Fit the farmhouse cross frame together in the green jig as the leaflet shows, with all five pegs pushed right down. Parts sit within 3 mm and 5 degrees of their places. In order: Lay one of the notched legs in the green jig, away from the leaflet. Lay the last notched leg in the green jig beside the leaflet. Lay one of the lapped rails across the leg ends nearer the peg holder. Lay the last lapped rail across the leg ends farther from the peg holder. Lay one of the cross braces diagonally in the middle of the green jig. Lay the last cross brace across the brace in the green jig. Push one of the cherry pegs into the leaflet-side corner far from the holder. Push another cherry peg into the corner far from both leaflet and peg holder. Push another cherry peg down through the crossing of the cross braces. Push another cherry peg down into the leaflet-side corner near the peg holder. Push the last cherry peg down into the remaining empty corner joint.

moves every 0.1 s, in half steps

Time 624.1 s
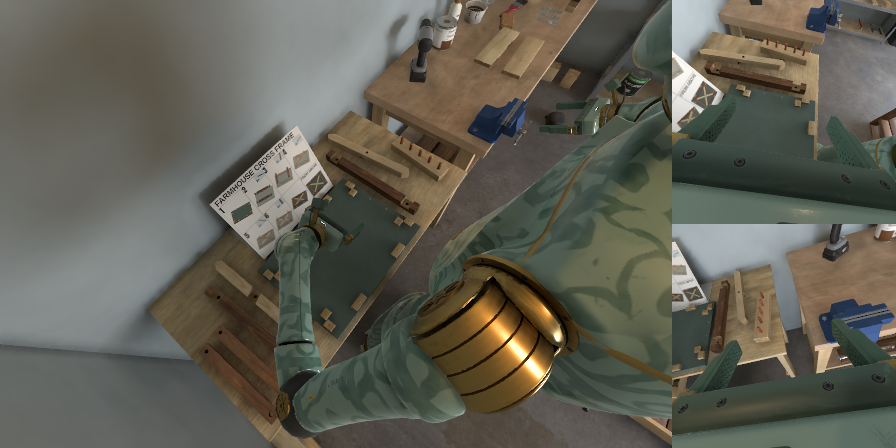C564 R659680426436553555565500576110e680640326 L498678345548555568579506439110e482638236

hold
B499502504
B495508513
B489516525
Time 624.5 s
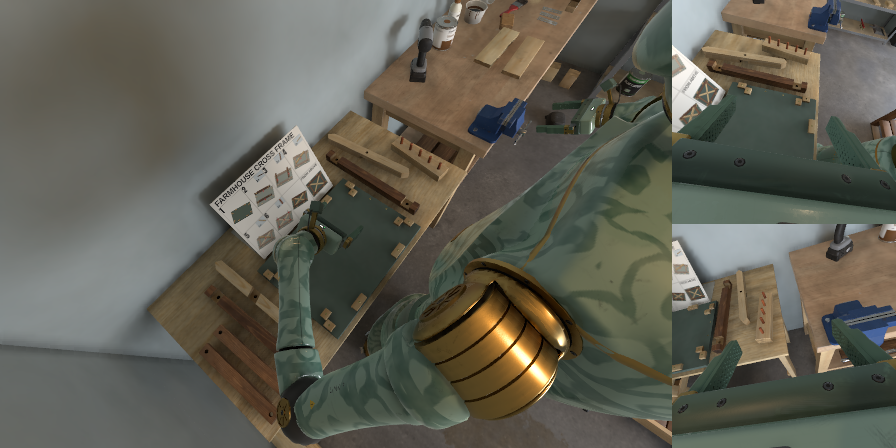C564 R656681427434553554564501577110e679640326 L496678341547555569581506441110e482638234

B484524535
B481529543
B479531548
B479531549
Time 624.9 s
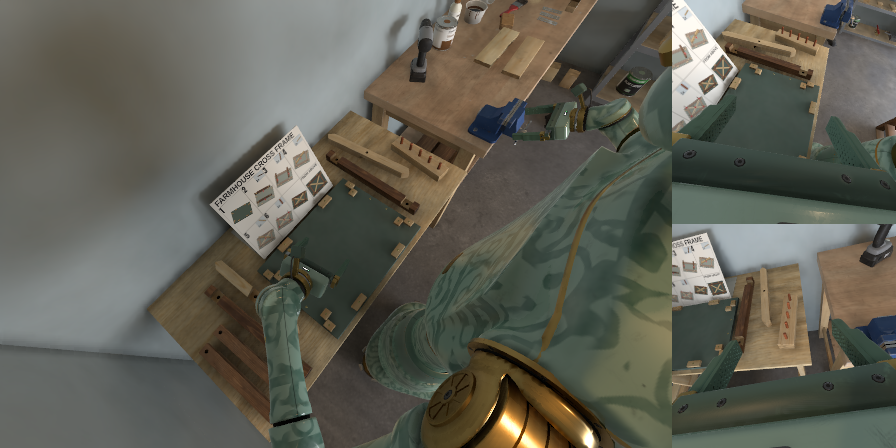C564 R632680420428553545553500585110e670640324 L485678314538555575587506452110e486638209

B481528544
B484524536
B488517527
B494509515
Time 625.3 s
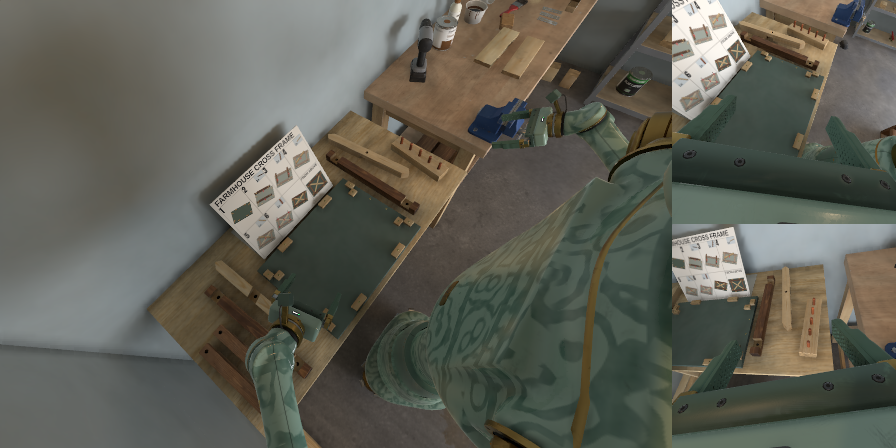C564 R616680413424553538545500589110e662640322 L479678294530555578592506461110e491638187

R501502504
hold
hold
hold
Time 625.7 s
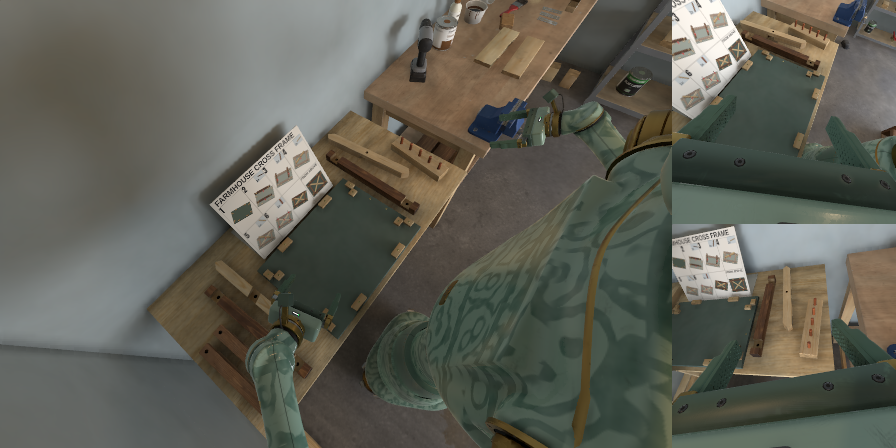C564 R616681414424553538545500590110e661640322 L480678295530555578592506461110e492638186

hold
hold
L500500500500502502500
L500500502501504508500
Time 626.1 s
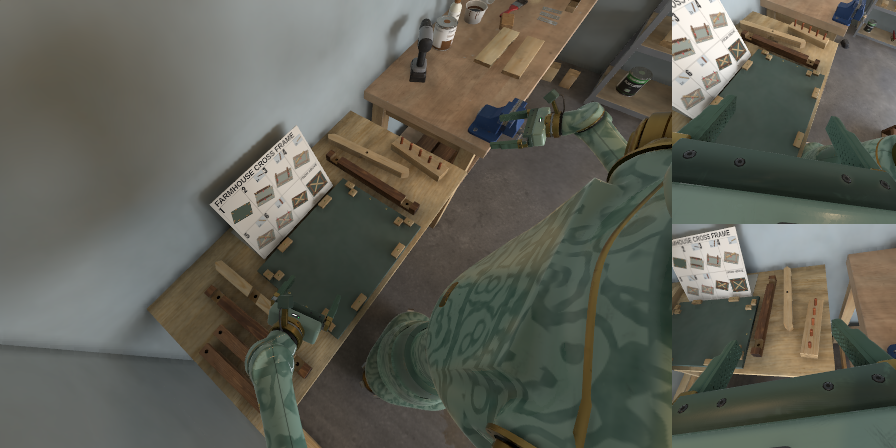C564 R616680414424553538545500590110e661640322 L479678294530555578591507460110e492638186

L496500501504508515500
L492498497505514523500
L490498497506520531500
L488500496507524537500e488492500
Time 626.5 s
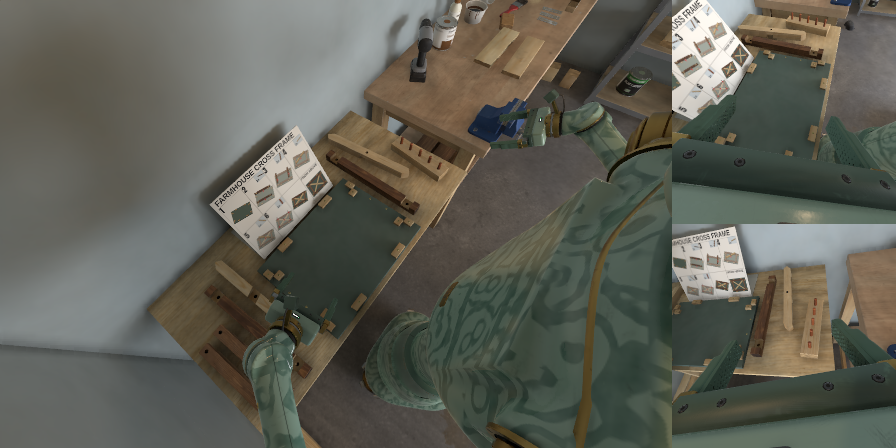C564 R616680414424553538545500590110e661640322 L478678294528558577583525451110e491638186

L488500498508530546500e486490500
L484498496507534551500e486488502
L480498495508538558500e488488502
L477498495509544564500e486488502
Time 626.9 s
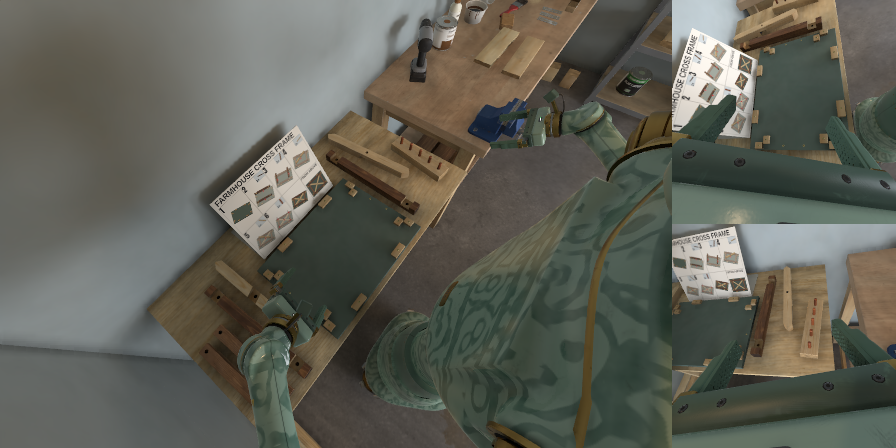C564 R616680414424553538544500590110e661640322 L474678293524564573552556435110e488636186

L475498494509550568500
L473494494506554574500
L469494492505558577500
L467492491505562579500
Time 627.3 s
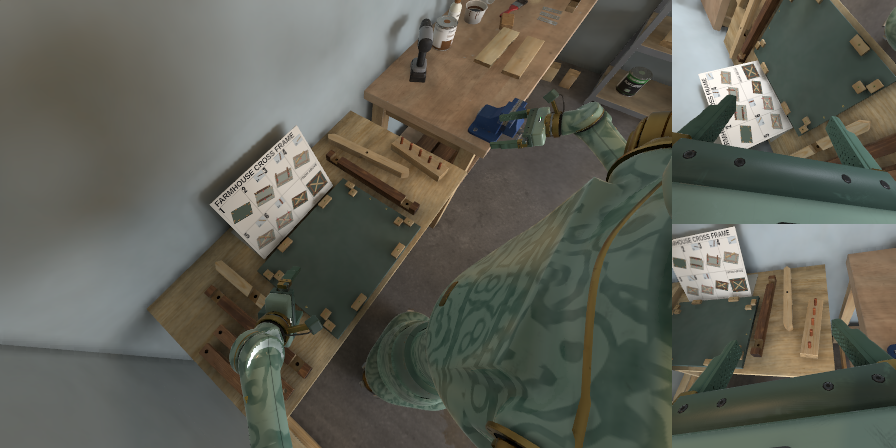C564 R616680414424553538545500590110e661640322 L468677292515571568488570430110e485633187

L463492491503566581500e480480499
L459488490500570585500
L457486490498572587500
L455484490496574588500
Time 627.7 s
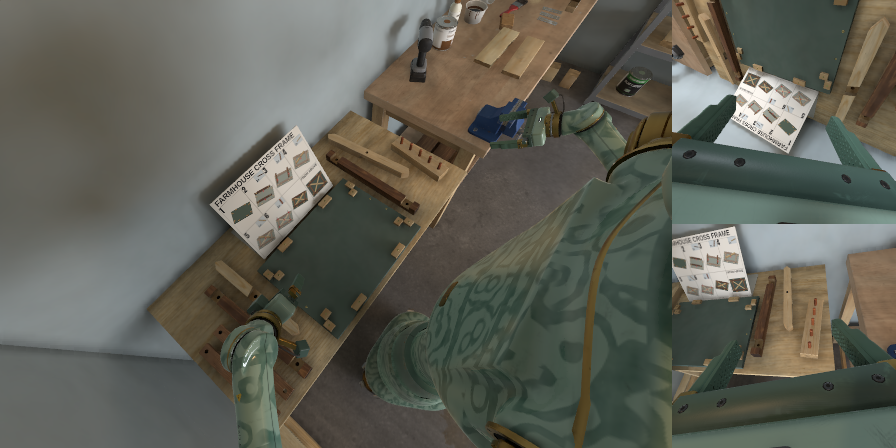C564 R616680414424553538545500590110e661640322 L460675290502577563420540454110e481629186

L453482489492576588500
L451478489486578587500
L451474489482576586500
L451472489480578584500e486480500
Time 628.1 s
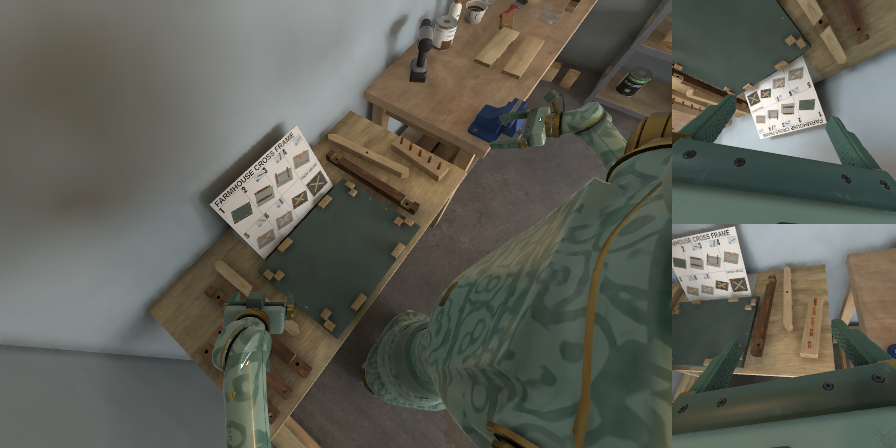C564 R616680414424553538545500590110e661640322 L449670288485580558403478507110e477624186

L451472489476576581500e490484499
L451470487472574581500e488482498
L453466487471570579500e488480498
L455464490467568574500e488480498
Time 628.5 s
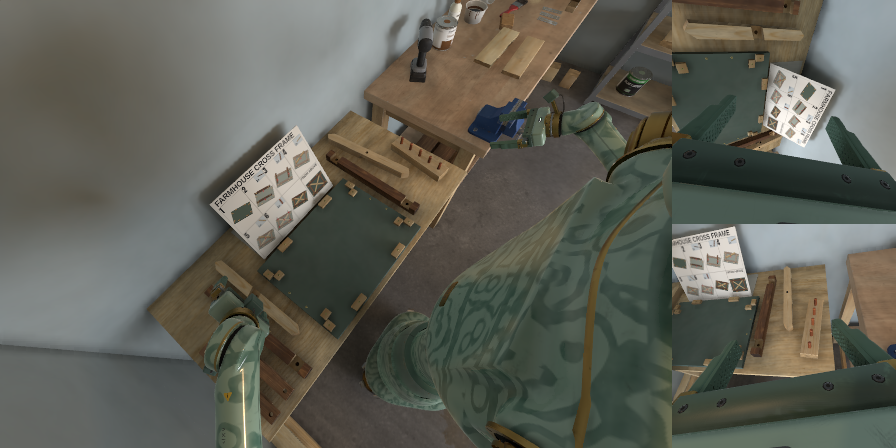C564 R616680414424553538544500590110e661640322 L439663285469579553446439558110e475621186

L455464490466564570500e490482499
L459466490464560566500e490484499
L463464489465554562500e492484497
L465464489464550557500e492484497
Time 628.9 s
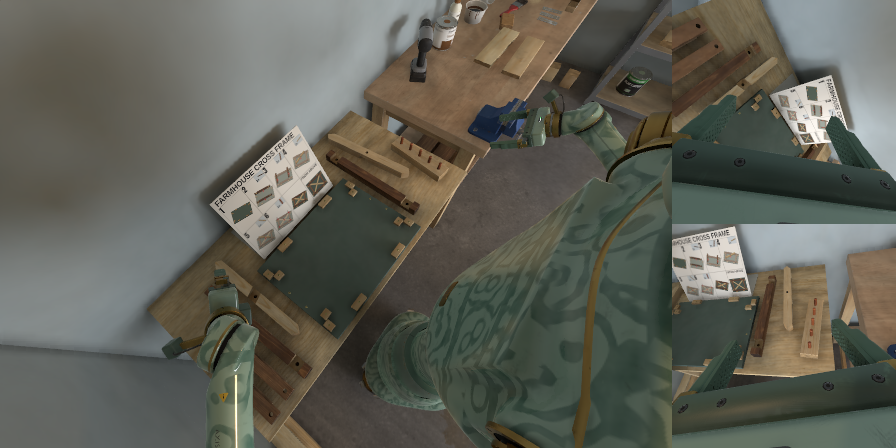C564 R616680414424553538545500590110e661640322 L431656283454574549506447585110e473617185

L467466489466544552500e495486495
L471470492467540548500e494488497
L475472492470536542500e494488497
L479474493473530537500e496490497
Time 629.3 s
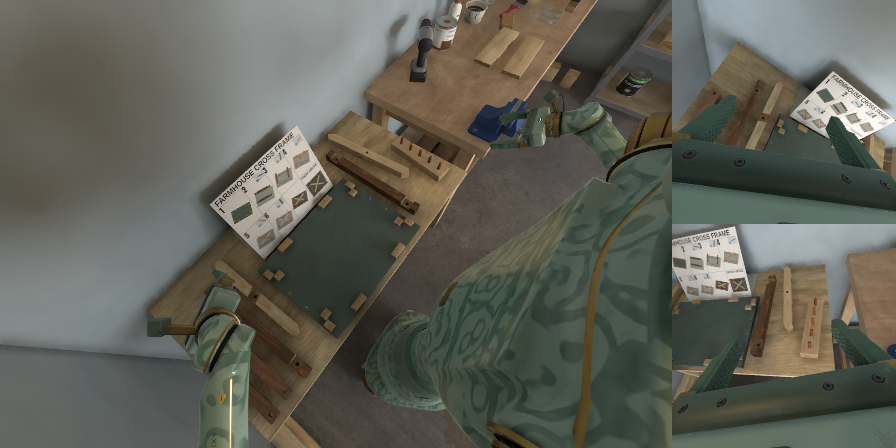C564 R616680414424553538545500590110e661640322 L425650281444568547544476587110e472614185

L483476494475524531500
L486480496480520525500
L488484496485516520500
L492488497490510513500
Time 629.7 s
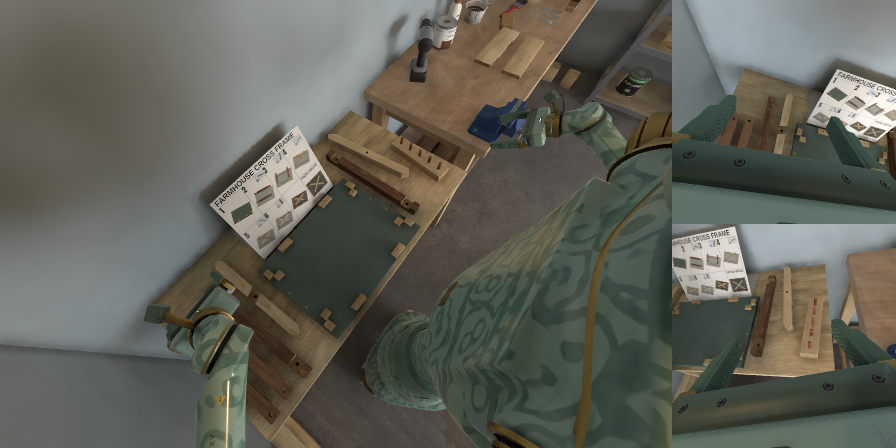C564 R616680414424553538544500590110e661640322 L422646280439565546558497581110e471612184

L496494497493506507500
hold
hold
R480482501500498500496 L500498500500500500460
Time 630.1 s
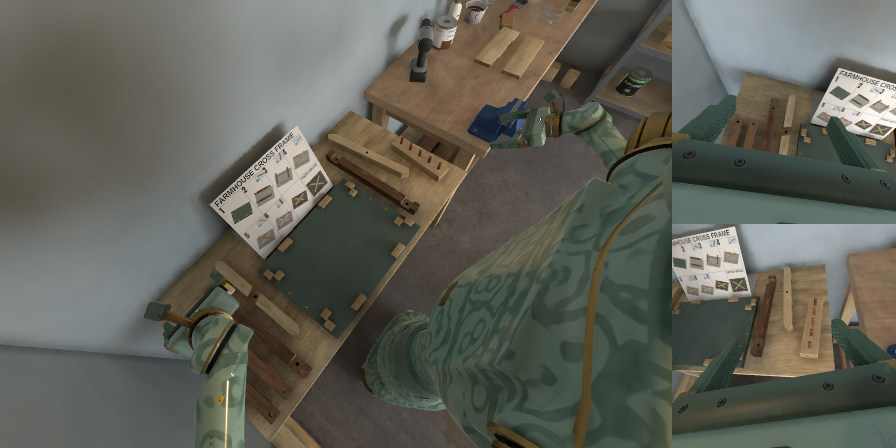C564 R615680414424553538544500590108e661640322 L422645280438564545559500580107e471611184

R457462502500498500489 L500498500500500500460
R435446503500496498500 L498500500500500500466
R425438503498496498493
R419430505498494498500 L500500500
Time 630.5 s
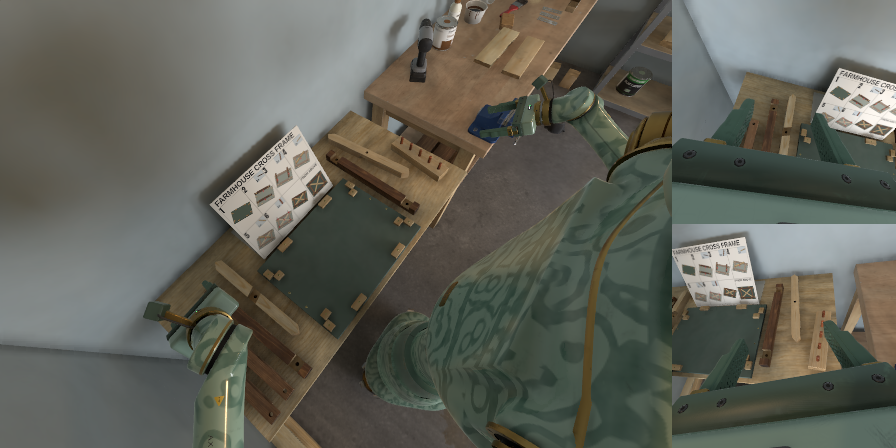C564 R602669414424554535542500591092e662639324 L422645280438564545559500580070e471611184

R419430505500494498493e493496535
R419430505500494498500
R419430503500496500493
R417430502500496500500
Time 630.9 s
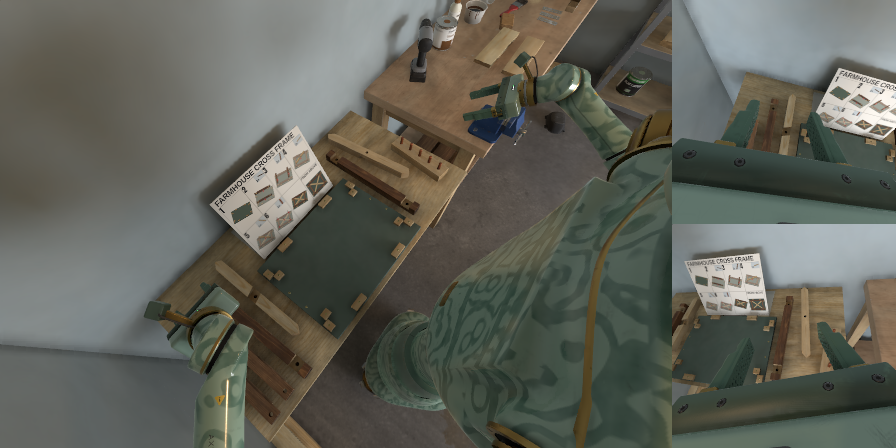C564 R584654415423555532539500592078e660637333 L422645280438564545559500580058e471611184

R419430503500494500493
R419430505498494498500
R419430505498494498493
R421432505e466478572
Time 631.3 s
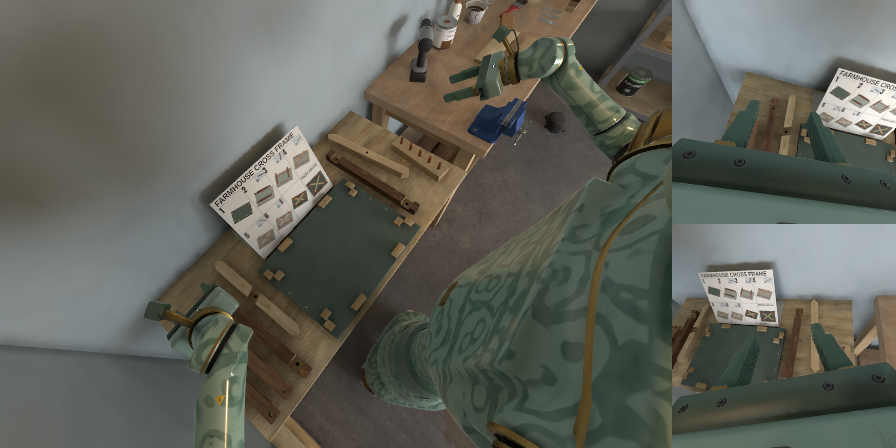C564 R567640416423557529535500594064e656633348 L422645280438564545559500580058e471611184

R423434503500496500496e462478569
R437444503500496500500e467474560
R453458501500496498500e475476545
R476476501
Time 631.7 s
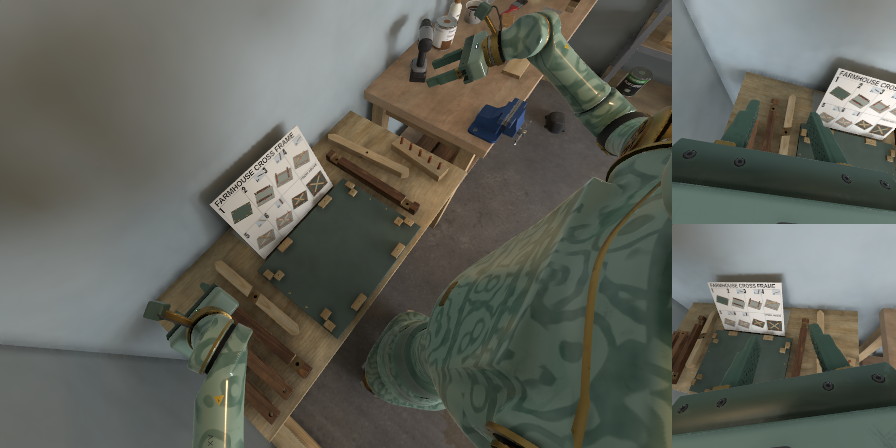C564 R555629417423558527533500594060e649628360 L422645280438564545559500580058e471611184

R492490499
hold
hold
hold
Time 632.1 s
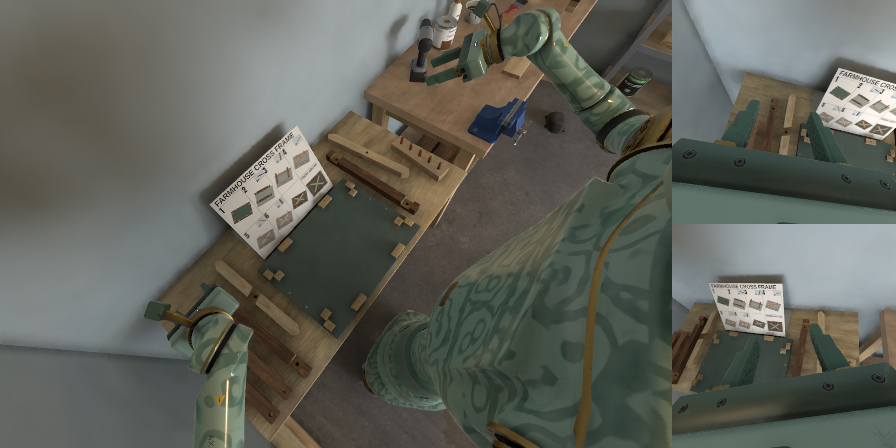C564 R554629417423558527533500594060e649627361 L422645280438564545559500580058e471611184

R500504500 L500502500
R500510500e506502501 L500508500e502514500
R500516500e510506503 L500516500e500520500
R502522500e509514505 L502524498e498524500
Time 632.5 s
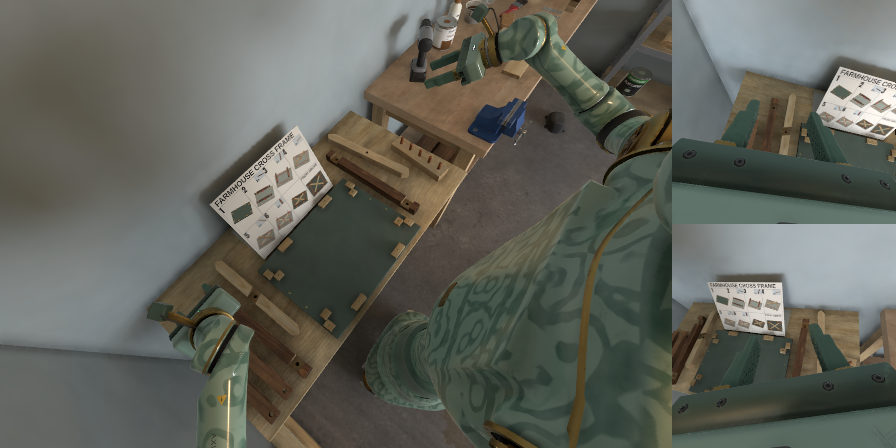C564 R554632417423558527533500594060e649628362 L422648280438564545559500580058e471613185

R500528500e508520503 L500528498e498528500
R500534500e508526503 L500534500e498534500
R500540500e508532501 L500540500e498538500
R500548498e506538499 L500548500e500542500
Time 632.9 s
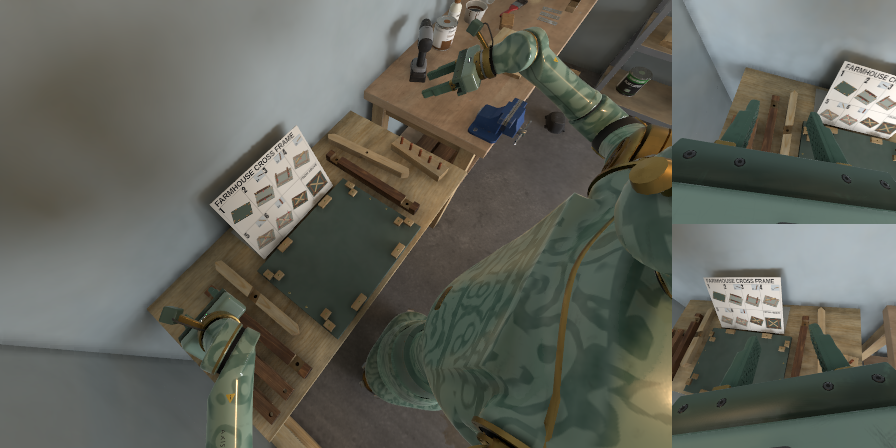C564 R554640417423558527533500594060e651633362 L422656280438564545560500580058e470620184

R500552498e507538497 L500552500e500544500
R500548500e506538499 L500550498e500544500
R500546500e504538501 L500546498e500542500
R500542500e504538501 L500540500e498540500
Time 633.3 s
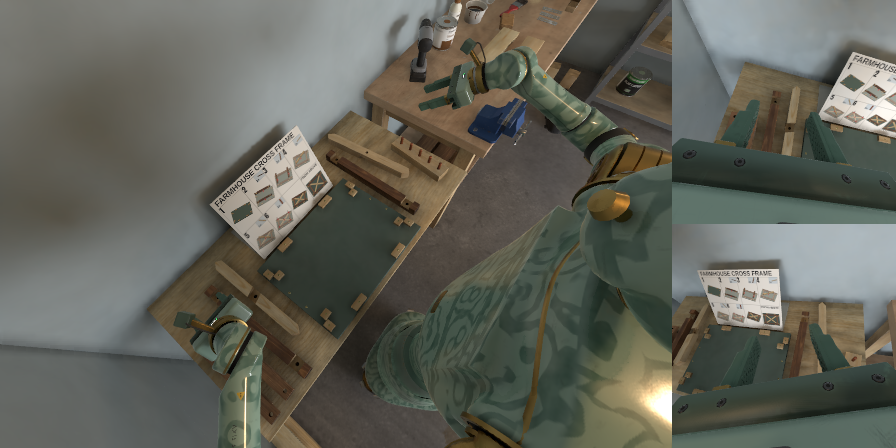C564 R554649417423558527533500594060e652641362 L422665280438564545559500580058e471629184

R500542500e504538501 L500540500e498540500
R502540500e504538501 L502542500e498542500
R502542498e504538501 L502542500e498542500
R500540498e502540502 L500540500e498542500
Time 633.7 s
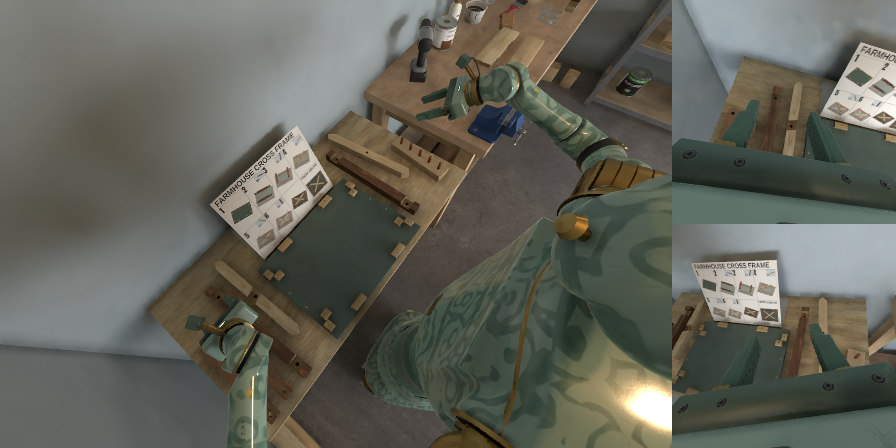C564 R554659417423558527533500594060e653649362 L422675280438564545559500580058e470638184

R500540500e502540502 L500540500e498542500
R500544500e502540500 L500544500e498544500
R500542500e502540500 L500544498e498542500
R500544500e502540500 L500544498e498542500
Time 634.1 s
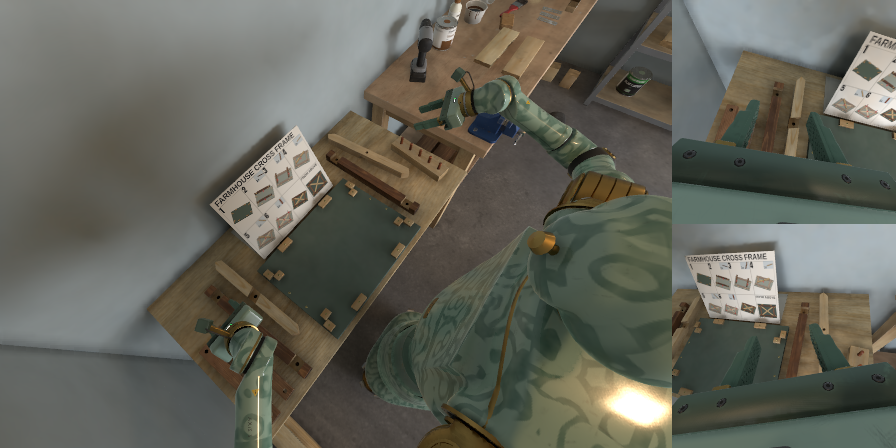C564 R554668417423558527533500594060e653658363 L422685280438564545559500580058e470647184

R500542500e502540500 L500542500e498542500
R500542500e502540500 L500542500e498542502
R500540500e502540502 L500540500e498540500
R500540500e502540502 L500540500e496540499
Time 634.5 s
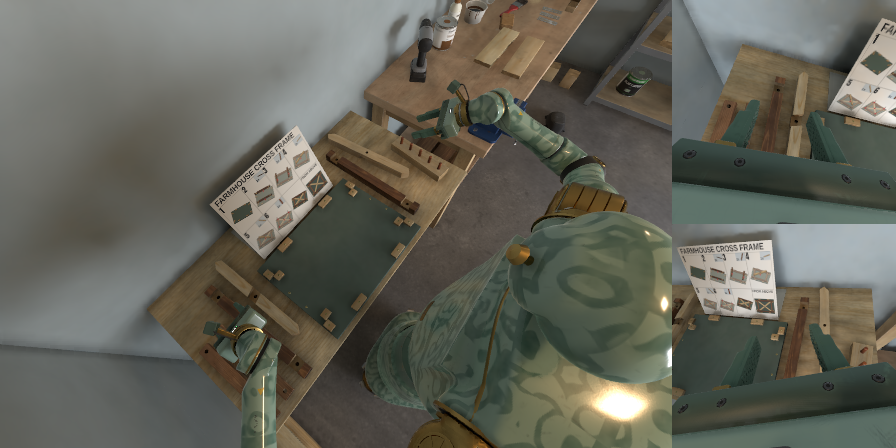C564 R554677417423558527533500594060e653666363 L422694280438564545559500580058e469656184

R500544498e502542500 L500544500e498544500
R500544498e502542500 L500544500e498544500
R500546500e500544500 L502546500e498544500
R500542500e500542500 L500544498e496542499
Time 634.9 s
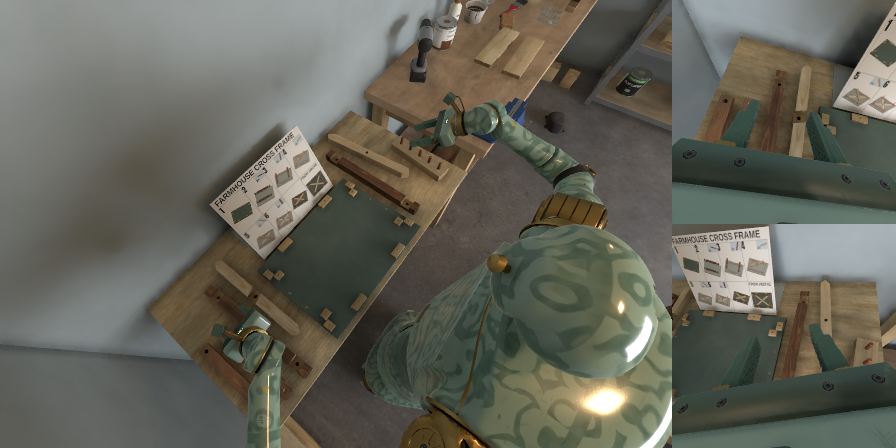C564 R554687417423558527533500594060e653675363 L422703280438564545560500580058e469665184

R500544500e500542500 L500546498e496542499
R500544500e500542500 L500542500e496542499
R500542500e500540500 L500540500e496542501
R500542500e500540500 L500542500e496540499
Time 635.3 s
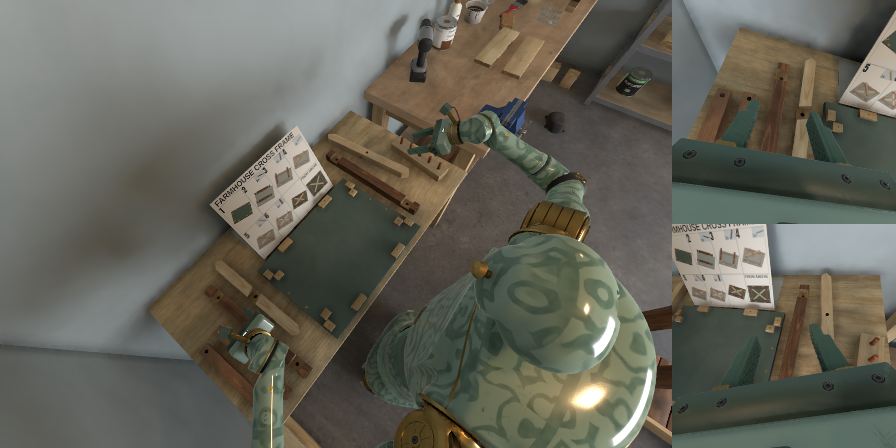C564 R554696417423558527533500594060e654684363 L422712280438564545559500580058e468674184

R500540500e500540500 L500542500e496540499
R500540500e500542500 L500542500e496540499
R500540498e500540500 L500538500e496540499
R500540498e500540500 L500538498e496540499
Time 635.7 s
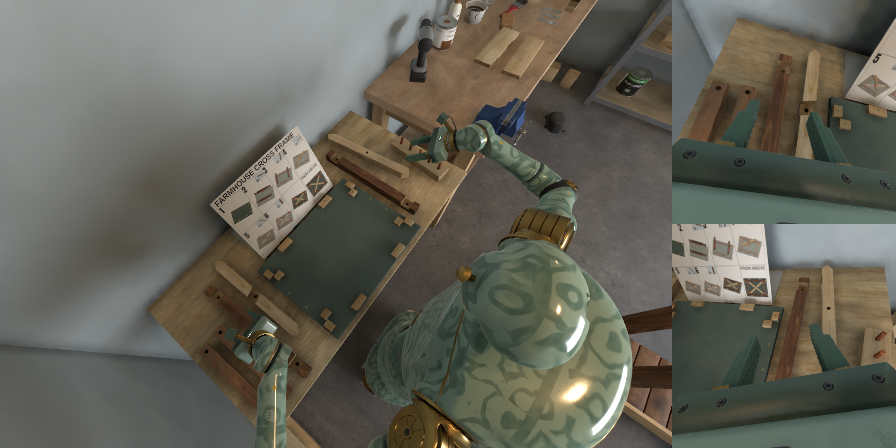C564 R554704417423558527533500594060e654692363 L422721280438564545560500580058e467682184

R502540500e500540500 L500540498e494540499
R502546500e500544500 L502546500e494542501
R500546500e498546500 L500546500e494544501
R500544500e498546500 L500544500e494544499
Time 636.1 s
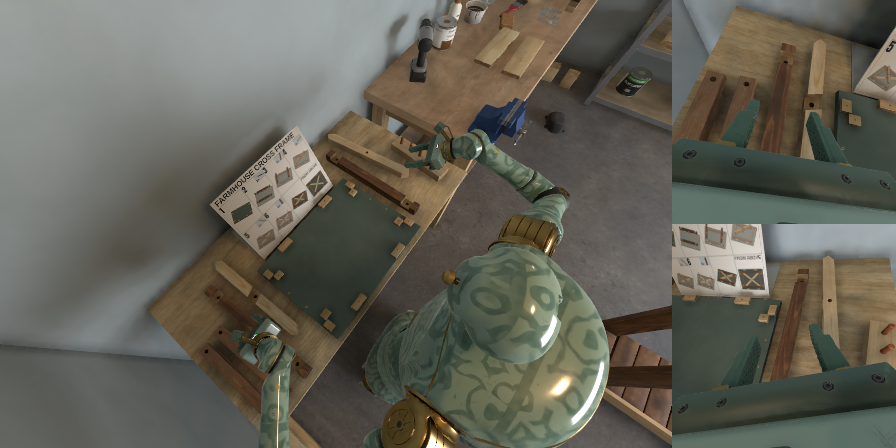C564 R554714417423558527533500594060e654701363 L421730280438565545559500580058e466691184

R500544498e498546500 L500544500e494544499
R500546498e498546498 L500544500e494544501
R500544500e498544500 L500544500e494542499
R500540500e498544500 L500540498e494540499
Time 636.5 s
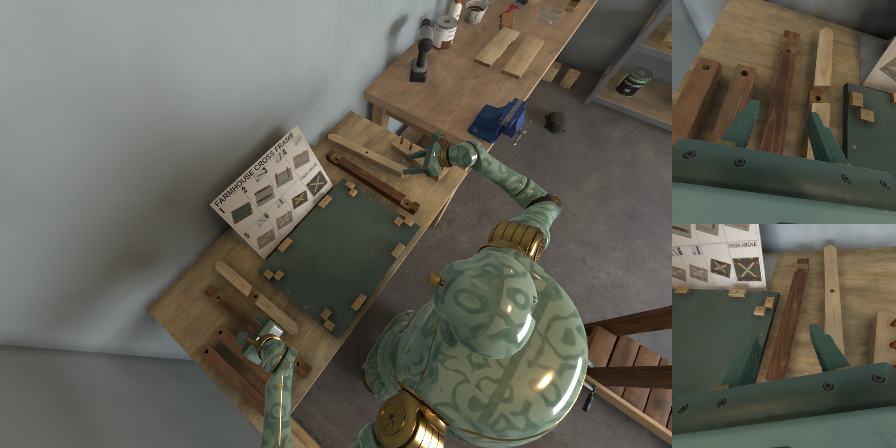C564 R554723417423558527533500594060e653711362 L422740280438564545559500580058e465700184

R500532500e498542502 L500534498e492536499
R500526498e498536502 L502526500e492532499
R500520500e500526500 L500518500e494522501
R502514500e500516498 L500512498e498514500
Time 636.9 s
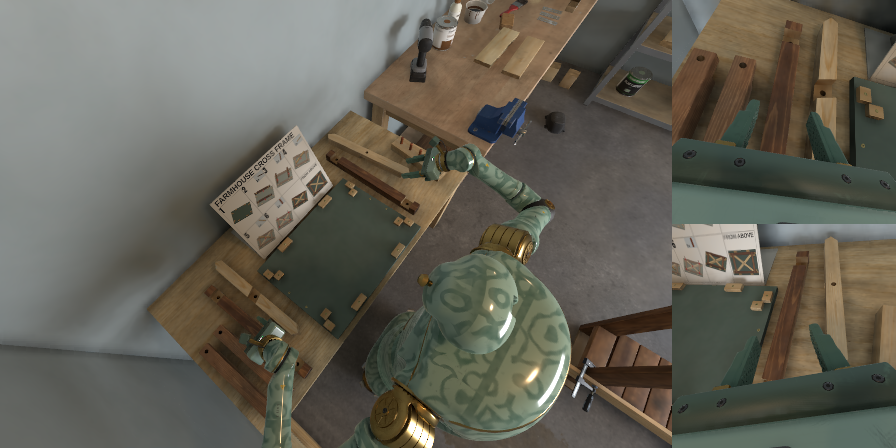C564 R554728417423558527533500594060e653719363 L421745280438564545559500580058e463706183

R502506498 Le500506500
hold
hold
hold
hold
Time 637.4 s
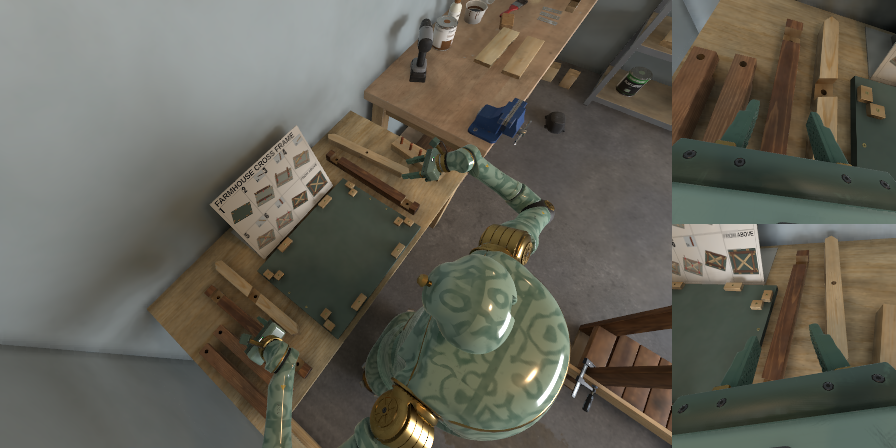C564 R554729417423558527533500594060e653719363 L422745280438564545559500580058e463707183

R500500500 L500506500
L493526505499500496500
L487548508495500491500
L482560510493500491500
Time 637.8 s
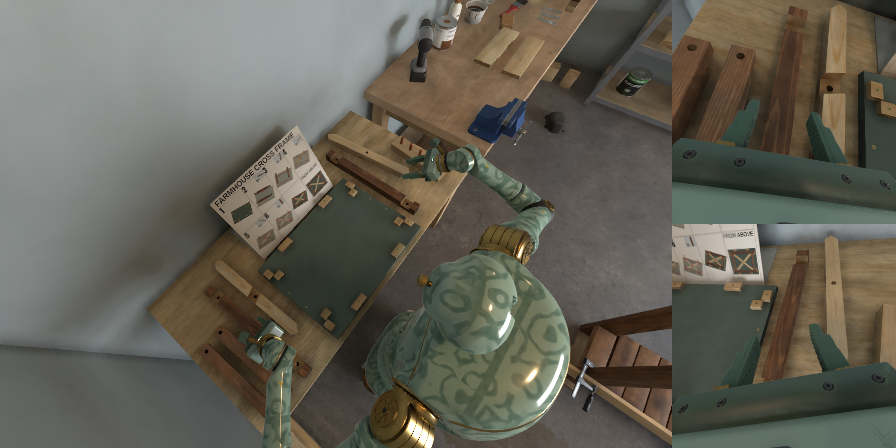C564 R554729417423558527533500594060e653719363 L420752281441568544559500580058e463709185

L484562512495500493500
L486556510
L489544508
L493524503
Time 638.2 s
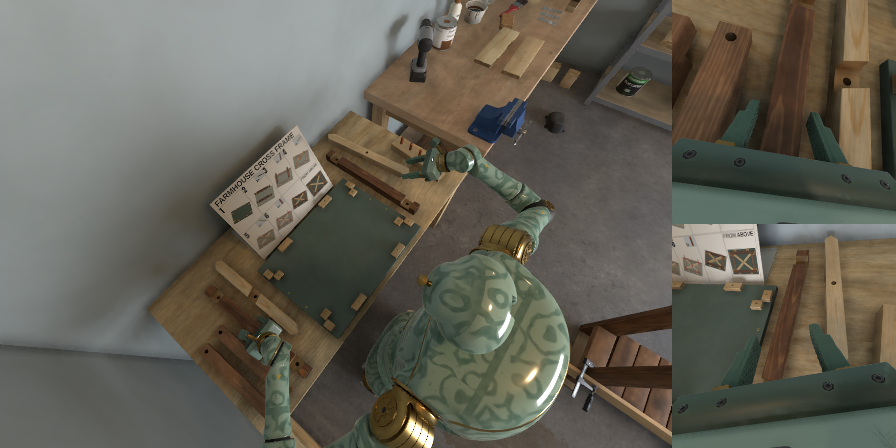C564 R554729417423558527533500594060e653719363 L417763283443570543559500580058e463715189

hold
hold
L502498500500500500460
L502500500500500500460
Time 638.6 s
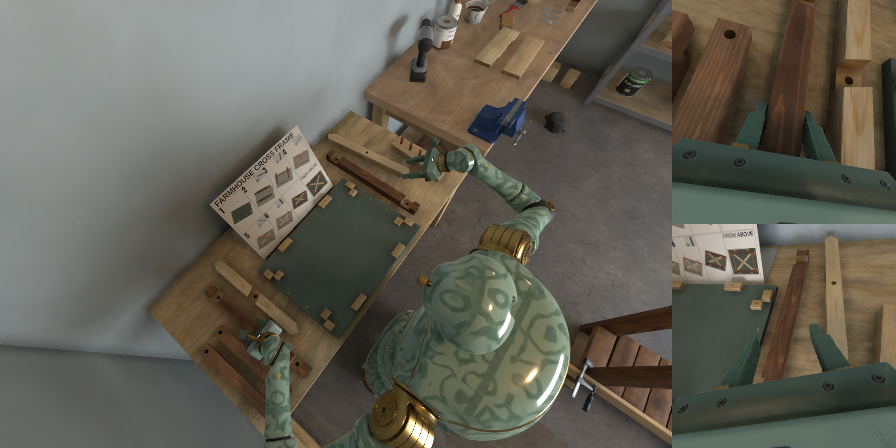C564 R554729417423558527533500594060e653719363 L417763283442570543559500580037e463715190

L500500500500500500460
hold
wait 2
L500470500
L504442501
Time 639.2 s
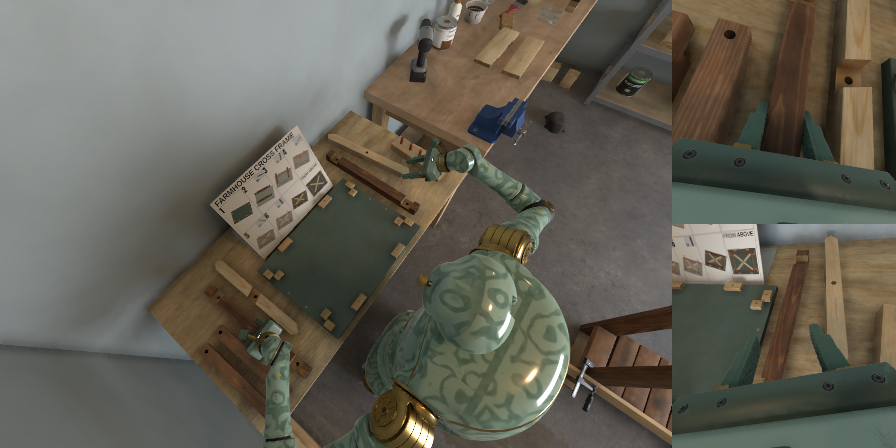C564 R554729417423558527533500594060e653719363 L417762283443570543559500580038e463715189

L519420511500508500500
L539420522500518500500
L562438533500528500500
L579464541502534500500
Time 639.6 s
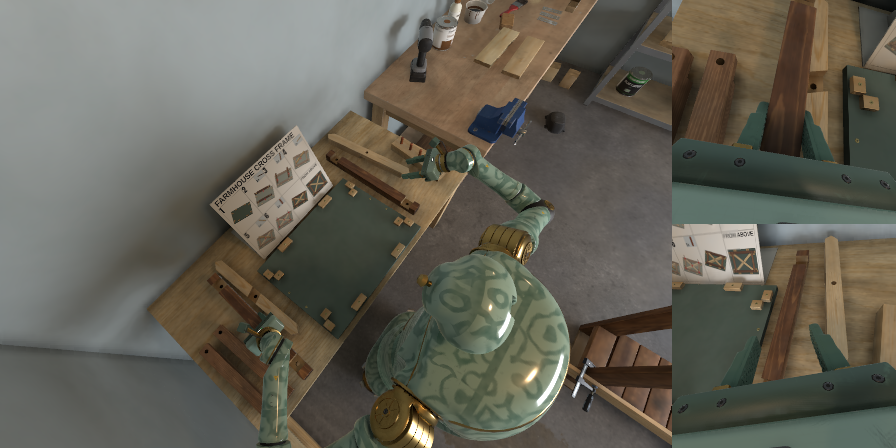C564 R554729417423558527533500594060e653719363 L424747287448570548568500573038e461709189

L587482545502538500500
L587488545502540500500
L587492545500540500500
L587494545500538500500
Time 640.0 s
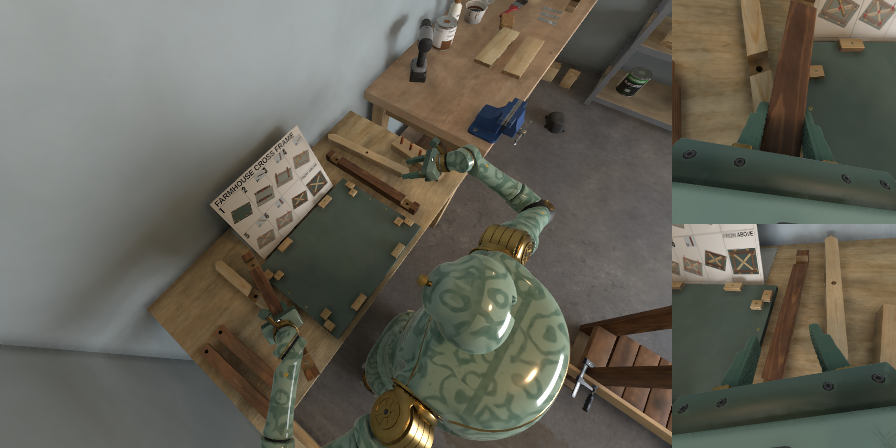C564 R554729417423558527533500594060e653719363 L442744297464570561586500551038e460710191

L589492543500538500500
L589494543502538500500
L587496541502538500500
L587496541500538498500
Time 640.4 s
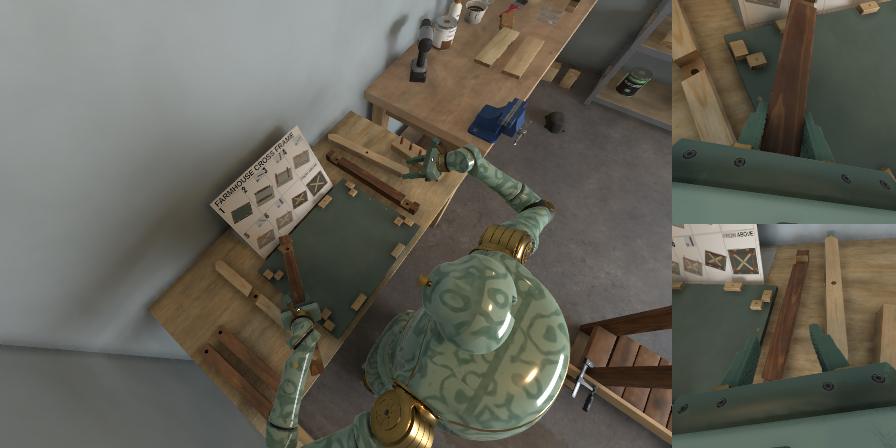C564 R554729417423558527533500594060e653719363 L461744306482570569597500525038e459713197

L589496541500538498500
L589498541500536500500
L587498539500536500500
L587498539502538500500
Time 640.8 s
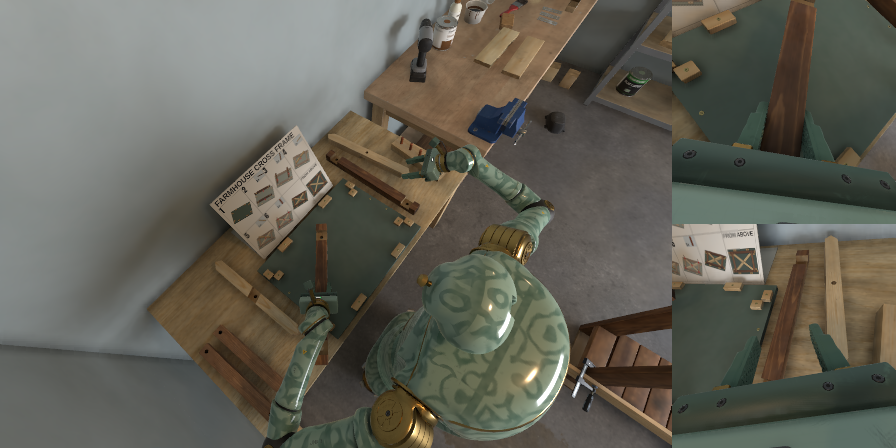C564 R554729417423558527533500594060e653719363 L479744315501570571600500498038e457717207

L587500539502538498500
L588500537500538500500e503522563
L588500537500538500500e505520567
L588502537500538500500
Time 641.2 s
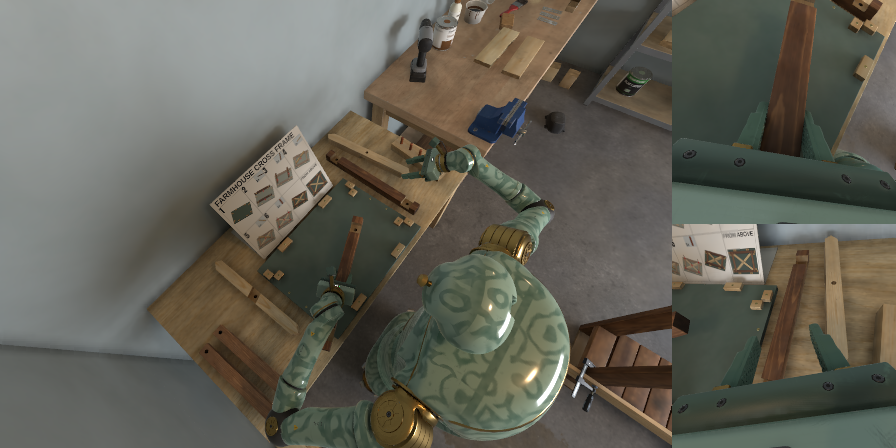C564 R554729417423558527533500594060e653719363 L497744323521570568595500470038e457721221

L586502536502538500500
L586504534502536498500
L582512532500534498500
L573522528500532500500
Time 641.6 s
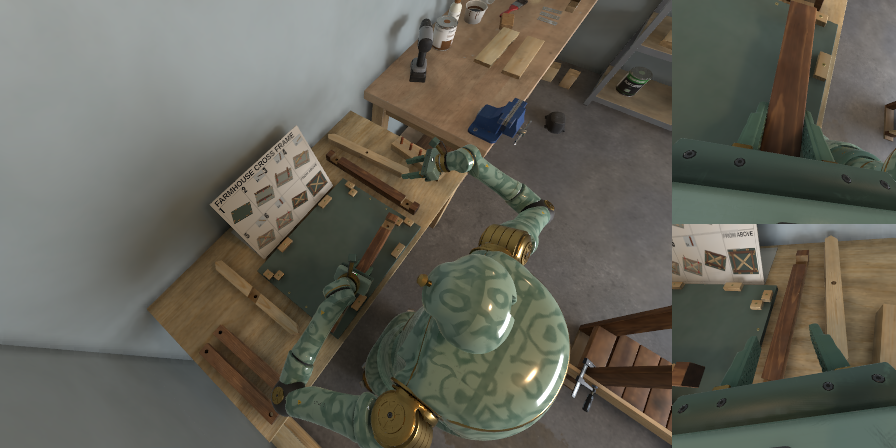C564 R554729417423558527533500594060e653719363 L515746331539570560584499445038e460723236

L548534519500520500500
L521540507500508500500
L504528501
L500510498
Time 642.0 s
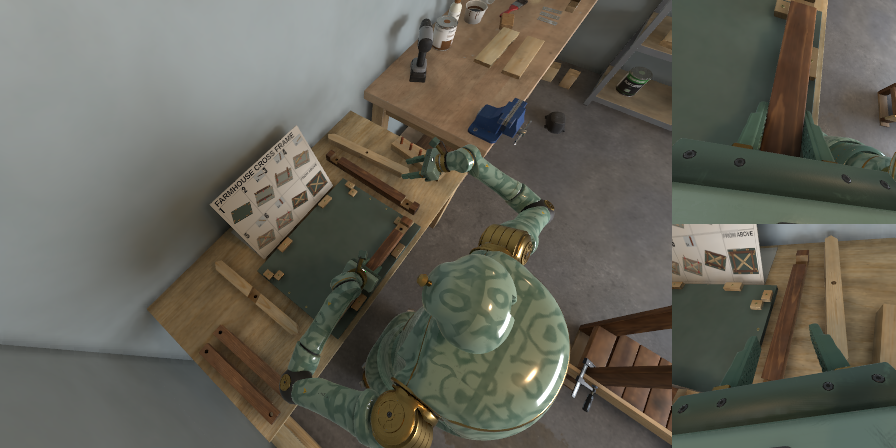C564 R554729417423558527533500594060e653719363 L522753333545570555578499437038e463727240

L500500498500500500500
hold
hold
L502502502
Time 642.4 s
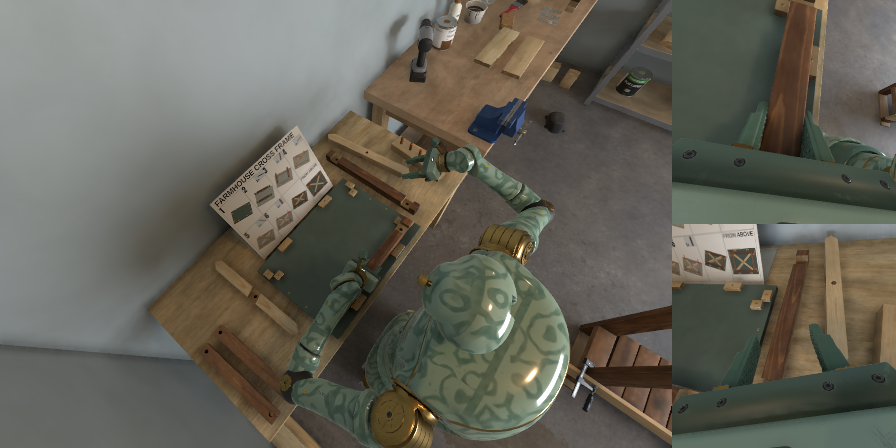C564 R554729417423558527533500594060e653719363 L522754333545570555578499437038e463727240

L503508505
L503512505502500498500
L502510500505500497500
L495506493e506514483
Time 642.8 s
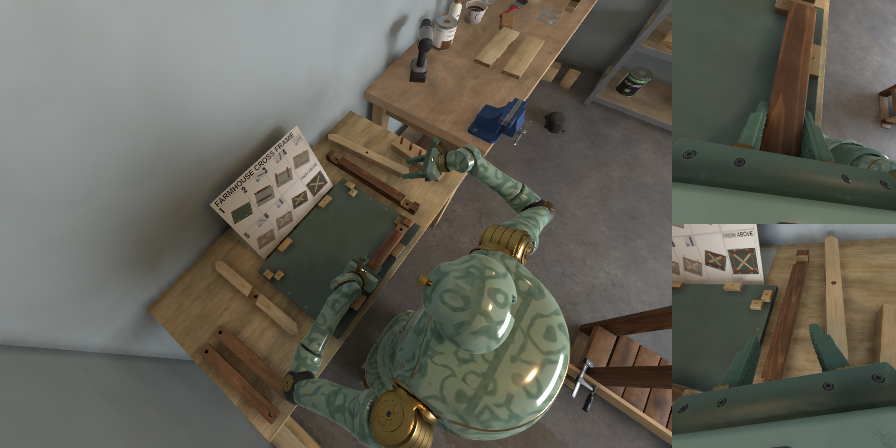C564 R554729417423558527533500594060e653719363 L522756334546568557578499437038e465729240

L492504489
L493504491
L495508495498500502500
L496512497498500502500
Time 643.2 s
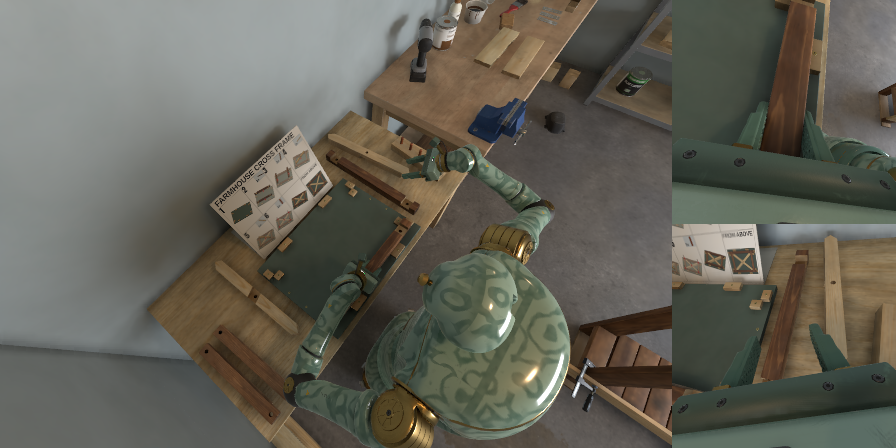C564 R554729417423558527533500594060e653719363 L522758333546570556578499437038e465730238

L498514498498500502500
L498512498
hold
hold
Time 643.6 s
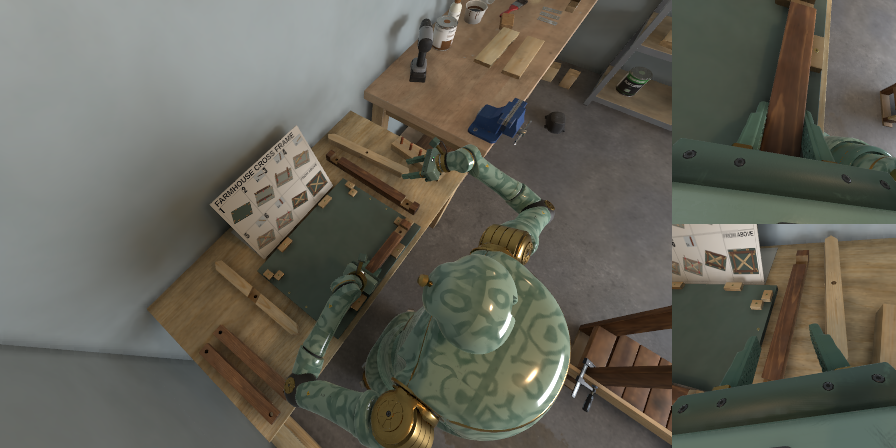C564 R554729417423558527533500594060e653719363 L522759333545569556578500437038e466730238

R477516509498508498500 L498506498498500502516
R453532518497516495500 L496502497
R432548527495524493500 L495476493
R423558531495528491500e437498560 L488448488498500500506
